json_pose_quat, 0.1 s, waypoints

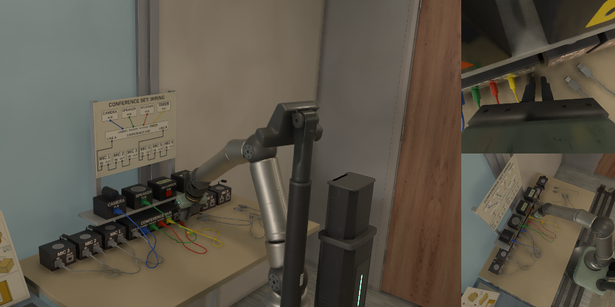R 607 -131 29, 48 -11 -87, -23 -97 0, 11. Base. Camera -650 1101 806, 62 -73 -28, -76 -65 4
{"arm": {"position": [0.607, -0.131, 0.029], "rotation": [0.029, 0.960, -0.114, 0.254], "gripper": 0.011}, "base": [0.000, 0.000, 0.000]}

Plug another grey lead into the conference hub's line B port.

{"arm": {"position": [0.601, -0.162, 0.024], "rotation": [0.030, 0.960, -0.113, 0.254]}}
